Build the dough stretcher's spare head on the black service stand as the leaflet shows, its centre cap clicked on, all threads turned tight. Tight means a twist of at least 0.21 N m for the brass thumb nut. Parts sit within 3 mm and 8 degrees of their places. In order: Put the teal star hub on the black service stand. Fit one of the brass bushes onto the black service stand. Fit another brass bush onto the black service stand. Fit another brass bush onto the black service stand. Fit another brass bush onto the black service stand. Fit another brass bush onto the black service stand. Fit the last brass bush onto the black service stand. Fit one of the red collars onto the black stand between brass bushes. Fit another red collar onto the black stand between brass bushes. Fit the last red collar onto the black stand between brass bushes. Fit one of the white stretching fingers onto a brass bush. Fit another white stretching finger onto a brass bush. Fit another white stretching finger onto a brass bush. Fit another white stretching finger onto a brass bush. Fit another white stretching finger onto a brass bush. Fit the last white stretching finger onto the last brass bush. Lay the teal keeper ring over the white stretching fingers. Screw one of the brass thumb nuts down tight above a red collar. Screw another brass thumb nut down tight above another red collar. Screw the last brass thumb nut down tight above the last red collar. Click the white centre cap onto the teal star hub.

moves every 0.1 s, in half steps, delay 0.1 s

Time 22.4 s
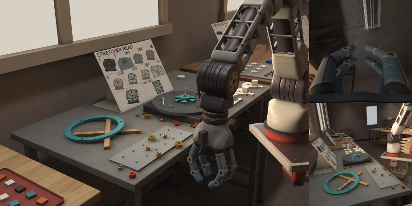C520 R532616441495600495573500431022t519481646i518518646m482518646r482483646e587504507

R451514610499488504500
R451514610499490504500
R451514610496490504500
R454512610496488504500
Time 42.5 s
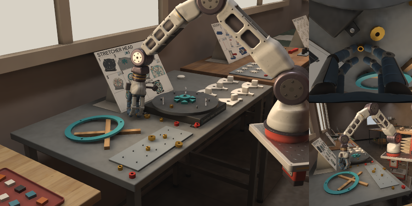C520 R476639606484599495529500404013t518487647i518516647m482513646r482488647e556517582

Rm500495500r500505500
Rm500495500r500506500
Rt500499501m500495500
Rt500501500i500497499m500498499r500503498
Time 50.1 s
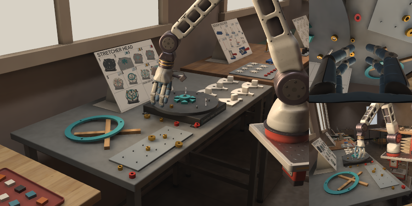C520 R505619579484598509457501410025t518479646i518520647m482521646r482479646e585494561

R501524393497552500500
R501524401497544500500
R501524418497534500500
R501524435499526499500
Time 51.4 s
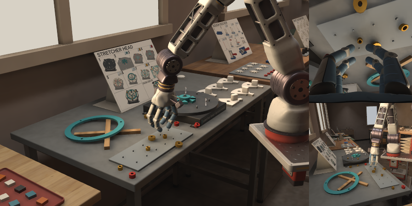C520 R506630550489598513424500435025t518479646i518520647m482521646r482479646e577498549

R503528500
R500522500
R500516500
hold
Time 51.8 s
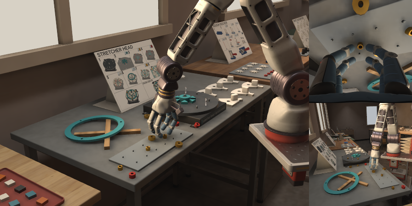C520 R506636550489599513424500435025t518479646i518520647m482521646r482479646e572500548

hold
R500500500
Rt500503500i500497500m500497500r500503500
Rt500504500i500495500m500496500r500504500
Rt500504500i500495500m500496500r500504500
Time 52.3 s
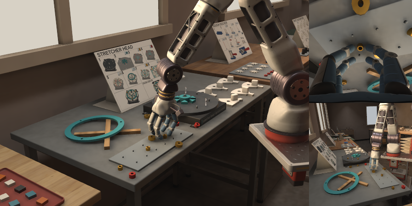C520 R506637550489599513424500434022t518481646i518519647m482519646r482481646e572500548

Rt500504500i500495500m500496500r500504500
Rt500504500i500495500m500496500r500504500
Rt500504500i500495500m500496500r500504500
Rt500499500i500500499m500496500r500504500
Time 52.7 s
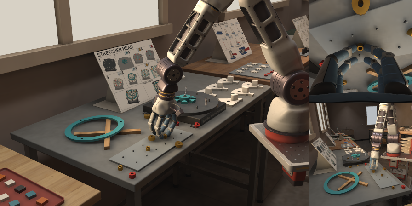C520 R506637550489599513424500434014t518485647i518514647m482515646r482485646e572500548

Ri500500499m500496500r500504500
Rm500496500r500504500
Rm500496500r500504500
Rm500495500r500504500
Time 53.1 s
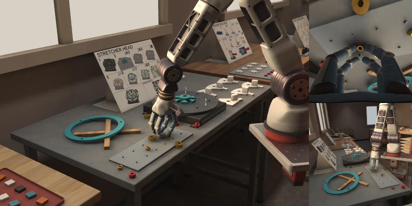C520 R506637550489599513424500434015t518484647i518515647m482510646r482490646e572500548

Rm500495500r500504500
Rm500498500r500502500
Rt500505499i500493498m500495498r500505498
Rt500509497i500488496m500489495r500511495
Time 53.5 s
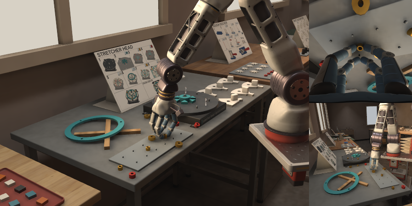C520 R506637550489599513424500434015t518484647i518515646m482507647r482492647e572500548

Rt500511496i500485494m500486493r500514493
R500498500
R500492500t500510496i500485494m500486493r500514493
R500486500
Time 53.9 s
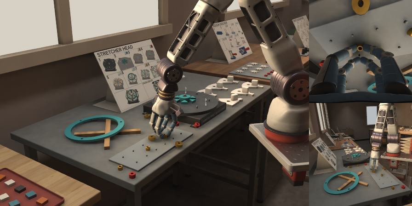C520 R506637550489599513424500434011t518486646i518513646m482505646r482494646e573500548

R500480500
R500476500
R500476500
R500482500
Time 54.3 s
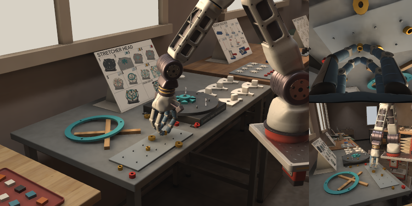C520 R506632550489599513424500434011t518486646i518512646m482505646r482494646e576498549

hold
hold
hold
R508490511
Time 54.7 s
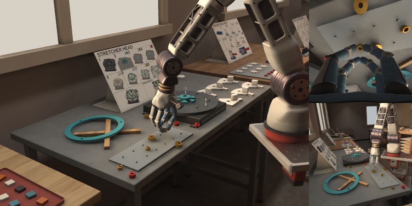C520 R506630550489599513424500435011t518486646i518512646m482505646r482494646e577498549

R520480528500502500500
R538476553500504500500
R554480573501506499500
R564480585501508499500
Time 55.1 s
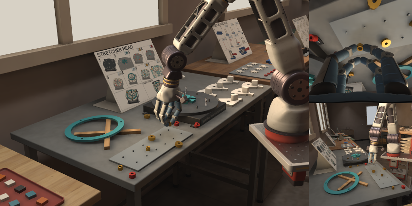C520 R514626561490599513423500437011t518486646i518512646m482505646r482494646e585494553

R568482593500510497500
R571482595501512496500
R570482594503512497500
R564482588503510497500
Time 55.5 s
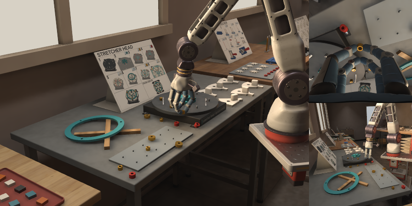C520 R529622582492599514418502443011t518486646i518512646m482505646r482494646e597490560

R559486583503510497500
R552492570501508499500
R542496557501506499500
R527504538
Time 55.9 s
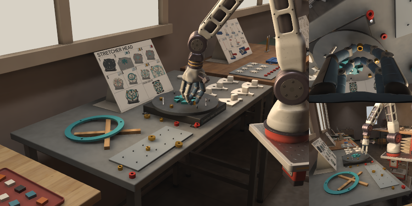C520 R540620598494599515415502448011t518486646i518512646m482505646r482494646e604488563

R515510521
R507508510
hold
hold
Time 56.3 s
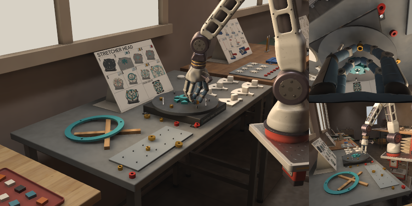C520 R542621601494599515414503448011t518486646i518512646m482505646r482494646e603489564

hold
R500504500
R499508499
R499510499501500501500
R500510500
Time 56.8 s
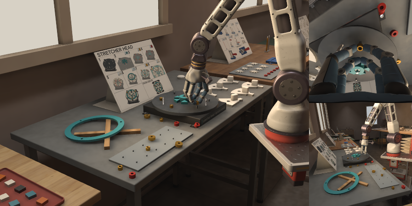C520 R542622601494599516414503448011t518486646i518512646m482505646r482494646e602489565

R500510500
R500510500
R500508500
R500510500
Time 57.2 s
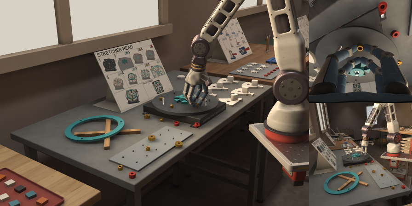C520 R542624601494598516414503448011t518486646i518512646m482505646r482494646e601489565

R500510500
R500510500
R500508500
hold
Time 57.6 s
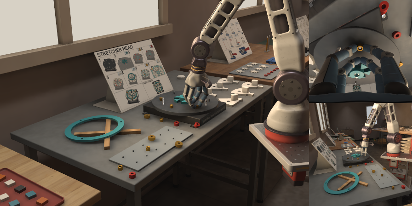C520 R542626601494598516414503448011t518486646i518512646m482505646r482494646e599490566

R500500500
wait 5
Rt500506498i500492498m500492497r500508497
Rt500501500i500499500m500499500r500501500
Rt500499500i500501500m500501500r500499500
hold
Rt500499499i500501499m500501499r500499499
Ri500501500
